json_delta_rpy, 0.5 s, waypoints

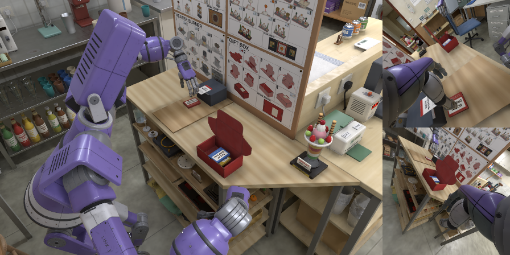R 472 -236 987, 7 15 -99, 38 91 17, 25, tips 15 27 124, 24 67 126, 7 67 126, -10 40 66. L 414 483 967, 1 -1 -100, -40 92 -1, 76, tips 15 -1 125, 21 -92 125, 4 -92 125, -12 -93 121. Base. Camera 318 -754 1800, 6 75 -66, 99 -13 -6

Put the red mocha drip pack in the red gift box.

{"right": {"position": {"x": -0.1, "y": -0.3, "z": -0.1}, "thumb": {"thumb_x": 0.3, "thumb_y": 0.2, "thumb_z": 0.8}, "middle": {"middle_x": 0.0, "middle_y": -0.1, "middle_z": 0.0}, "ring": {"ring_x": 0.0, "ring_y": 0.0, "ring_z": 0.1}}, "left": {"position": {"x": 13.9, "y": 21.0, "z": -2.5}, "rotation": {"roll": 0.3, "pitch": 0.4, "yaw": -0.5}, "thumb": {"thumb_x": 0.1, "thumb_y": 0.2, "thumb_z": 0.0}, "index": {"index_x": 0.0, "index_y": -0.1, "index_z": 0.0}, "ring": {"ring_x": 0.1, "ring_y": 0.4, "ring_z": 0.7}}, "base": {"forward": -0.1, "left": 0.1, "turn_left": 0.0}}
